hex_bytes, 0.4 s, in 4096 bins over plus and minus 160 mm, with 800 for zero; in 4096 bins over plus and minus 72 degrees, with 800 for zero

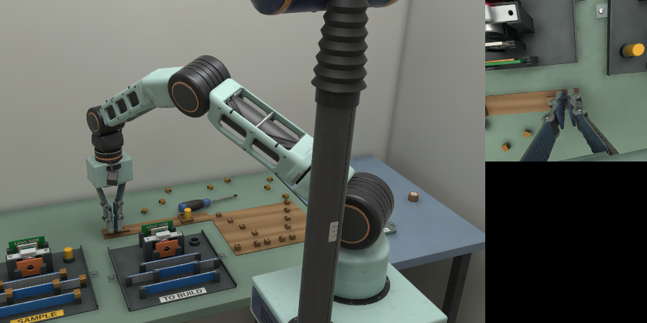R -298 765 1242, 0 100 0, -85 0 -53, 7. Base. Camera 803, 1 43 90, 100 -3 0

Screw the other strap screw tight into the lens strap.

8A77DE6C08018085BDFFF800800800
